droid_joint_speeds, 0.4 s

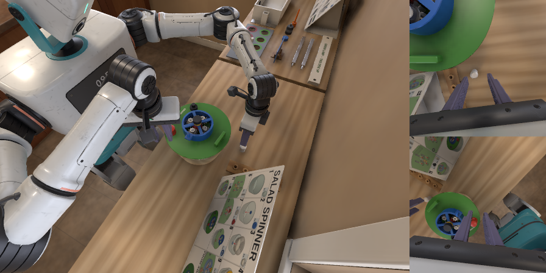R joints 105 23 -77 108 -66 97 -33, 336 -23 244, -7 12 -99, -84 -55 0, 28. L joints 92 35 -92 83 91 -90 -128, 530 191 89, 0 0 -100, -7 100 0, 52. Torso joints 358. Base. Camera 594 -219 745, -26 44 -86, 87 49 -1

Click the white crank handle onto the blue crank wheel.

[0.01, 0.64, 0.01, 0.26, 0.00, 0.24, -0.36, 0.78, -0.09, -0.08, -0.03, -0.03, -0.07, 0.09, 0.05, 0.60, 0.001, 0.000, 0.000, 0.000]
